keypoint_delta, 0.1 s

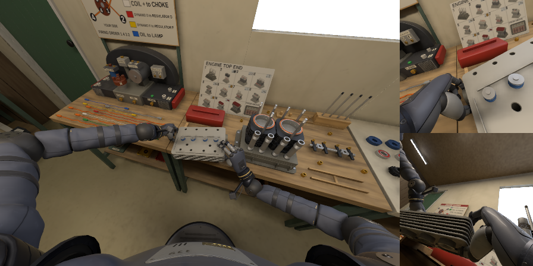R 96 518 352, -59 14 80, -9 -99 11, 40, tips 9 11 124, 23 64 124, 6 67 124, -10 43 56, -22 41 51. L -127 571 448, 35 94 1, -13 5 -99, 12, tips 16 -31 124, 20 -72 126, 7 -44 73, -10 -41 64, -21 -39 58. Base. Head 2 49. Camera 608, 0 76 65, 100 0 0

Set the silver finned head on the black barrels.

R499497499499482502502512498t511552483i498485495m499486493r500500500l501499501 L502498499504500513501501488t504457476i502543479m500500497r500500497l501499497 B500500500
